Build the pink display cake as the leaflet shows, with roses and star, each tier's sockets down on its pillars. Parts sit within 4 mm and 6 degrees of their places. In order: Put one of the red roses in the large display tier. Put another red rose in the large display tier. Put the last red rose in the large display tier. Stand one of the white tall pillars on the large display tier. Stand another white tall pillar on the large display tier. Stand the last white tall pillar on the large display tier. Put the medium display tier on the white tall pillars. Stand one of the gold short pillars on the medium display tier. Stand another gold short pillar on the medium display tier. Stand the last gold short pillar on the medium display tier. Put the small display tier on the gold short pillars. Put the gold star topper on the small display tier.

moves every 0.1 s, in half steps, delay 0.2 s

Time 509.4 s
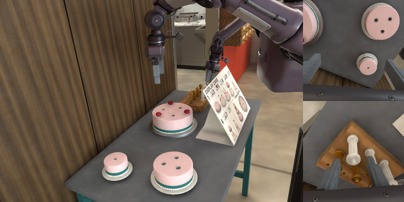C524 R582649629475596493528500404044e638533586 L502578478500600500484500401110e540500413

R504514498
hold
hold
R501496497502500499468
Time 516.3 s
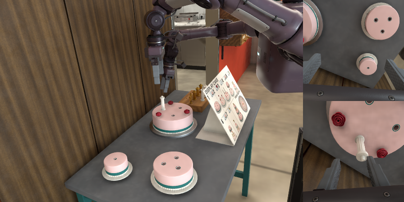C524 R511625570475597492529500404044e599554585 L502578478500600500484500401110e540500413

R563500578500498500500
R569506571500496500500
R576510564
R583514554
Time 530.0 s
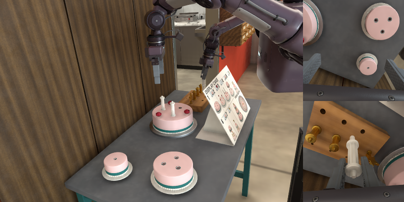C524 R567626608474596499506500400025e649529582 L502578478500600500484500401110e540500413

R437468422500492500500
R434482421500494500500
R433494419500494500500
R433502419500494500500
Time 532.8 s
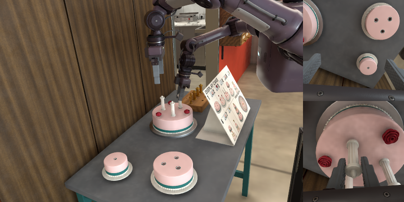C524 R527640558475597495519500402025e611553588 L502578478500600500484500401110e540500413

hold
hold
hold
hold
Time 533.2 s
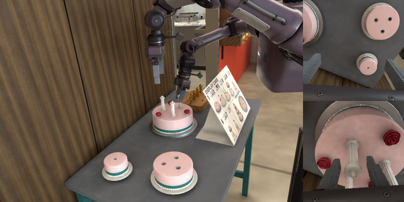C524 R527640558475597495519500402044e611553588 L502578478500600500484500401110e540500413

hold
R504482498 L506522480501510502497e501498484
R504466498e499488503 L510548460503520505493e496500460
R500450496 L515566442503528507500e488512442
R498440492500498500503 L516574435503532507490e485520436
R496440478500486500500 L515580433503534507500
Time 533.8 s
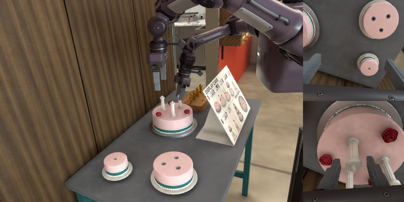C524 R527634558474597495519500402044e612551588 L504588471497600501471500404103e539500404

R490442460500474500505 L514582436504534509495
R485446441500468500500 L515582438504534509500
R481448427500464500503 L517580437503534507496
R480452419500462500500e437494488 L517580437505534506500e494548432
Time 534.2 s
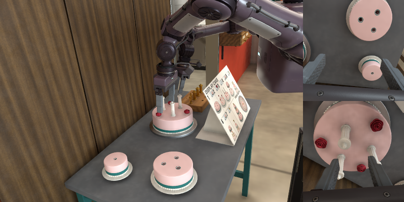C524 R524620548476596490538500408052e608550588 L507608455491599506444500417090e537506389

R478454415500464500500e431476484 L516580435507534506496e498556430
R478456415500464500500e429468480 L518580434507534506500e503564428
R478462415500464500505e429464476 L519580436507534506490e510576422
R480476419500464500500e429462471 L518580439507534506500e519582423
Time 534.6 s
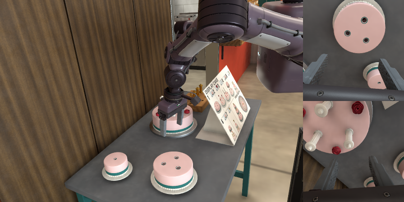C524 R519611530480596483563500422057e594546584 L511626442490599513425501434080e537518373

R482486420500464500503e436464468 L518580439507534506500e529588425
R481496423500464500500e436466464 L517576441507534506500e538582427
R482506424500464500503e440468462 L516570444507530506500e536566441
R483518426500464500500e441482459 L514558454506524504500e530540460
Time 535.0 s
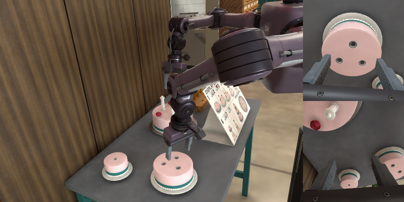C524 R515608515484597479580500440060e581538578 L514642430490597520412501453076e544536356

R483528431500464500500 L511542466504520503500e523528474
R484536433498462501500 L506520484e510516489
R485544434498462501505 Le501504497
R485554434499464503500
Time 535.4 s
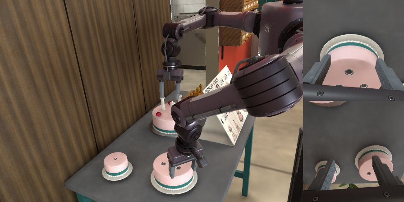C524 R510614499491597476593500464063e568536568 L516651422491597524406500466076e550543349

R485560436501466502509 L503498501
R488564437500464500500
R485566436498464501500
R486568438498464501500
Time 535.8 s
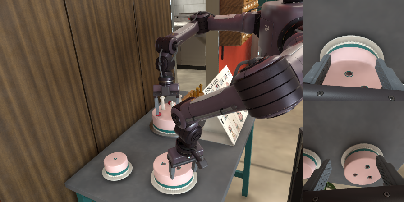C524 R507627484498597474600500492077e557541555 L516651423491597524406500466076e550543349

R486568438501464502500
R485566441501464502500
R487562444500466500500
R490548456498474501500
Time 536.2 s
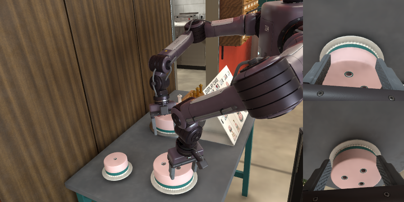C524 R503643470506597475598500520077e549548537 L516651422491597524406500466076e550543349

R494532469499482503500
R499516487
hold
hold
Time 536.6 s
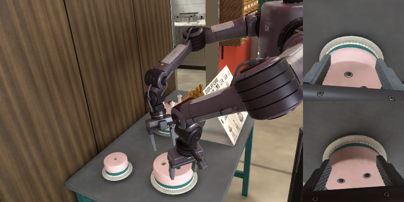C524 R501651463509597476594500534077e546552525 L516651422491597524406500466076e550543349

hold
hold
hold
R504498503 L503498501
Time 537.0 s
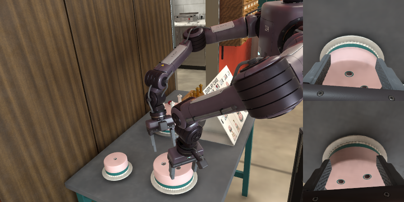C524 R501651463509597475594500534077e547552525 L516651423491597524406500466076e550543349

R504498505 L504498503
hold
hold
hold
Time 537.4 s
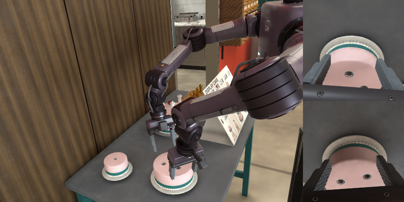C524 R501651463509597475594500534077e547552526 L516651423491597524406500466076e550543349

R501512502 L502510504
R502526504500498500500 L500524504500502500500
R504534503 L502534504
R502538504 L501536502
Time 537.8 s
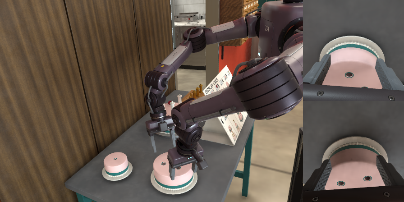C524 R501655463509597475594500534077e547554525 L515655423492597524406500466076e548544350

R504540503 L503538501
R503538501 L503538501
R504530500 L501530502
R505518497 L503518505
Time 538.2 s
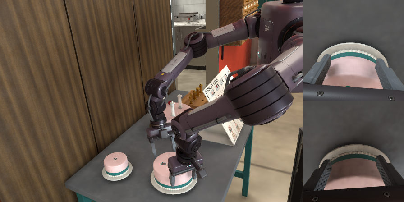C524 R501664463509597475594500534077e547559521 L516664423492597524406501466076e547549353

R506506493 L501506511e498518505
R506500490 L497500512
R506498490 L496498511
R507498492 L498498510
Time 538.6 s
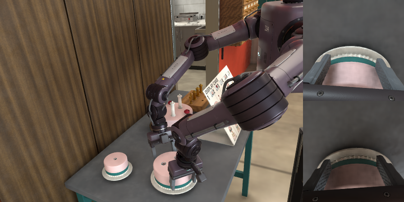C524 R501666462509597475594500534077e548561519 L515665425492597524406500466076e546552354

L501498511501500502500
hold
hold
hold
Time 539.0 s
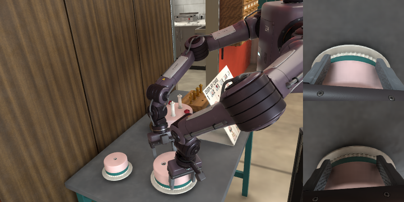C524 R501666461508597476594500534077e548561519 L515666425491597523406500465077e546552355

R507480497 L500478509
R507460501499500498500e496474511 L499460512502504499500
R506446517497504499500e495464531 L493444528503506501500
R506442537497506499500 L491440546503510501500
R504440551497508499500 L487438561503512501500
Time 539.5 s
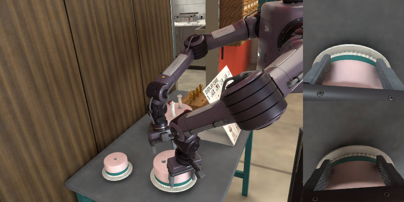C524 R502659463508597476595500532077e547556523 L514659427492597524406500467077e546549354

R505442557497508499500 L485440567503510501500
R504442560497508499500 L484442569503510501500
R504444560497508499500 L484442569503510501500
R504446560497508499500 L486444569503510501500e468476550
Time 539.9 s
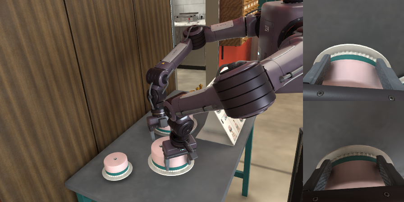C524 R501647476506597476597500525077e549549538 L511647439494597524403501475077e540545361

R502446561497508499500 L485444571503510501500
R503448563497508499500 L485446571501510502500
R503448563497508499500 L486446573502510504500
R503448563497508499500 L486446573504510503500
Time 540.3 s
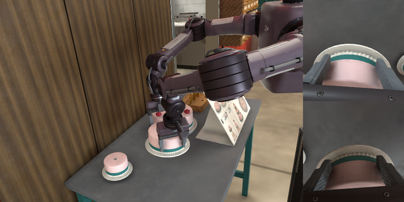C524 R501638489504597475598500519077e554543550 L508638451496597525402501481077e534540371

R502448561497508499500 L486446573503510501500
R502448561497508499500e523470531 L485444571503510501500
R502448561499508498500 L485446571503510501500e485476562
R502448561499508498500 L485446571503510501500e489472565
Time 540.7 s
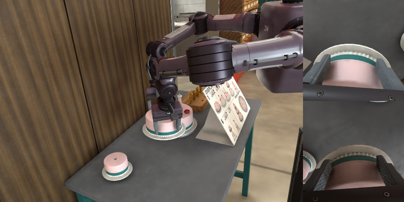C524 R500626505503597475599500511077e560537560 L504626467498597525401500489077e530536383

R501448559498508501500 L485446571503510501500e492474568
R501448559498508501500 L485446571503510501500e495480569
R501448559497508499500 L485446571503510501500e498480567
R502452552497506499500e515468508 L489450565504508503500e503478567
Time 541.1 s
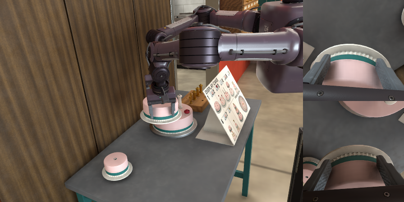C524 R499617518501597475600500504077e567531566 L501617480500597525400501496077e528531397

R503458545498506501500e513468505 L489456556504508503500
R504464531498504501500 L492464544
R504474518499502498500 L495474531503504501500
R503486505 L497482517
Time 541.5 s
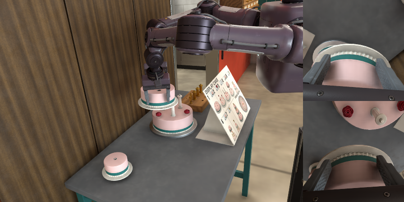C524 R499608531499597475600500497077e571526569 L498608492501597525400500502077e529526409

R502492495498498501500e494490492
Re495494494
hold
R505496491
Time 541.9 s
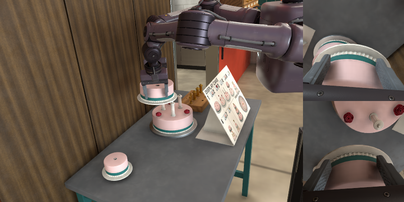C524 R499606533499597475600500496077e572524569 L497606495501597524400500504077e529525411

hold
hold
B500499499
B499498499
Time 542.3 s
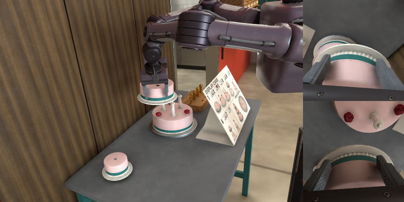C524 R499606533499597475600500496077e572524569 L497606495501597525400500504077e529525411

B498497498
B496496496
B495495495
B495494495
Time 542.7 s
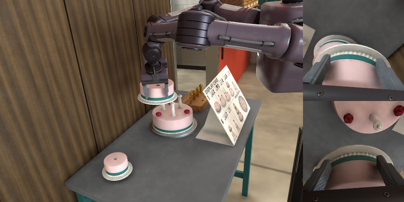C524 R500606535499597475600500495077e574524571 L498606497501597525400500504077e530525413

B495493494
B494493493
B493493493
B493493494
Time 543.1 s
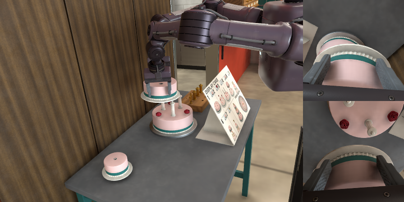C524 R505606540498597475600500493077e579524574 L502606502502597524400500506077e532525417

B494492494
B494492493
B494493493
B494494494
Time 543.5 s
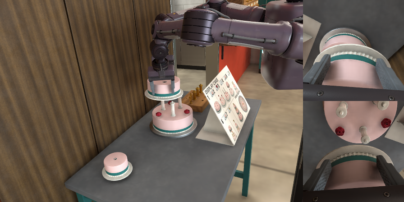C524 R509606545498597475600500492077e584524578 L506606506502597525400500508077e535525422

L501496502 B495495495
B496495496
B497496497
B498498498
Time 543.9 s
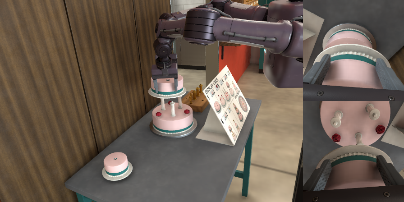C524 R514606549497597475599500490077e589524580 L510606511502597524400500510077e537525426

hold
B500499499
B499498499
B498497498
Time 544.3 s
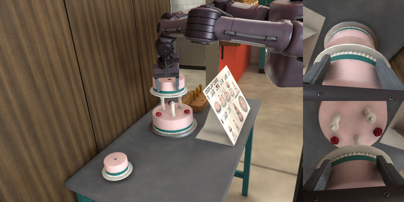C524 R515606551497597475599500489077e590524581 L511606512503597524401500510077e537525427

B497496497
B496495495
B495495495
B494494494
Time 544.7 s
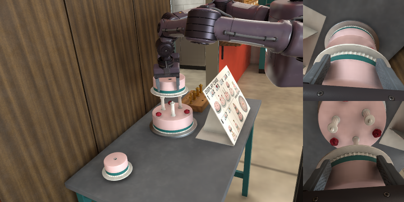C524 R517606553497597475599500488077e593524583 L513606515503597524401500511077e538525429

B494493494
B494492493
B494492493
B493492493
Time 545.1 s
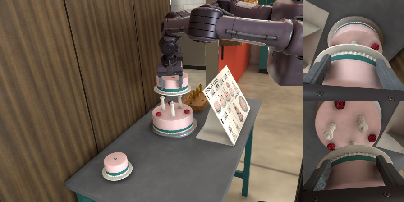C524 R522606557497597475599500487077e598524586 L517606519503597524401500513077e541525433

B493493493
B494493494
B495494495
B496495495
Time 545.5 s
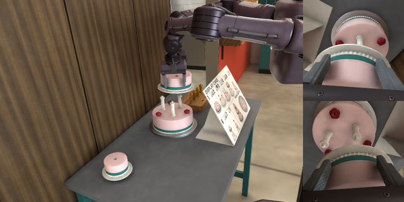C524 R528606563496597475599500484077e604524590 L522606525504597524401500515077e544525438

B496496496
B497497497
B498498498
hold
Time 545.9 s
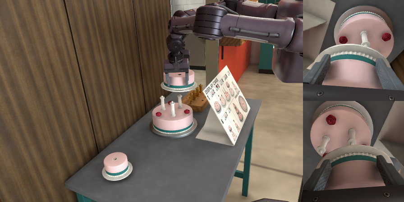C524 R531606566496597475599500483077e608524591 L525606528504597524401500516077e546525440

B499499499
B499498499
hold
hold
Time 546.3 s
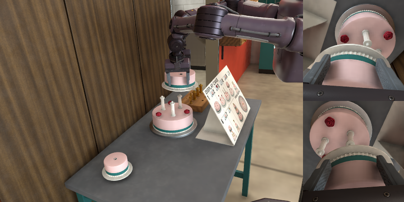C524 R532606566496597475599500483077e609524592 L525606528504597524401500517077e546525441

hold
hold
R492504491 L491504504
R481514496 L481514507
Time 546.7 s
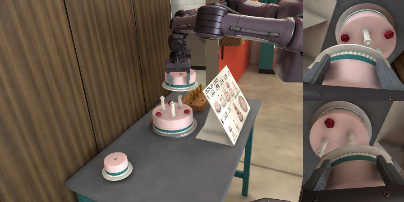C524 R532606567496597475599500483077e609524592 L526606529504597524401500517077e546525441

R470526498 L470524510
R462532500 L463530512504498500500
R462532500498496501500 L463530512
R467528497 L468526509503498501500
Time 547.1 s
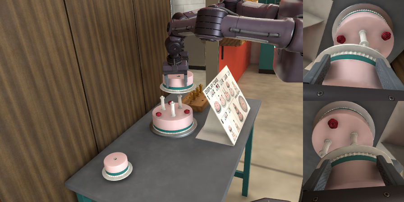C524 R526611568496597475599500483077e602527588 L519611530505597525401500517077e547529445

R476518496 L477518508
R487510494 L485510507
R495504492 L495502503
hold
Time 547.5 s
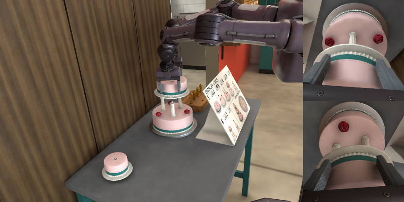C524 R519617570496597475599500484077e597530583 L513617532505597525401501516077e548532450

hold
R505502490498502501500 L499502503503502501500
R508506490500504500500 L498508504503506501500
R511508491500504500500 L500508504504508502500
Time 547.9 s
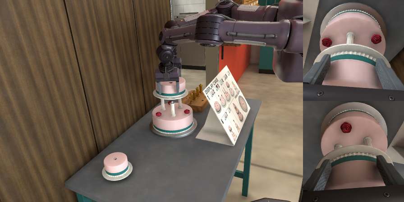C524 R519618569495597475598500483077e597530583 L513618532504597525401500517077e548533451

R508506490498504501500 L500504504506506501500
R507504488 L502504503
R504506488 L503506501
R502508489 L503508501
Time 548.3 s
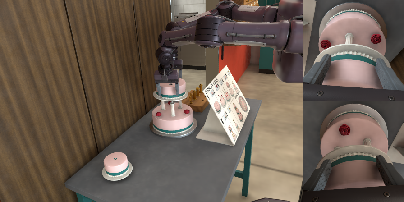C524 R520620570494597476598501479077e598532585 L512620532505597526402500521077e548534451

R502510489 L501510502
R502512489 L503514501
R502512489 L501516502
R502508489 L501514502
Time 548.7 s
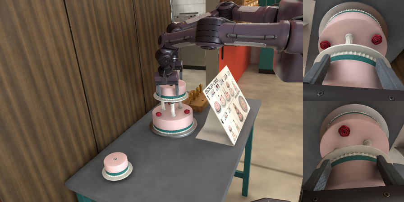C524 R520622570494597476598501478078e598533585 L512622532506596526402500521077e548536452

R502504489 L502508499
R504500495 L500504493
R507498503 L500502486
R509498511 L499500479
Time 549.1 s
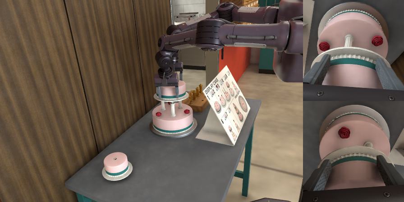C524 R520624570494597476598501479077e597534585 L512623532506596527402500521077e548537451

R509496513 L499496479
R507496507 L500496486
R504496502
hold
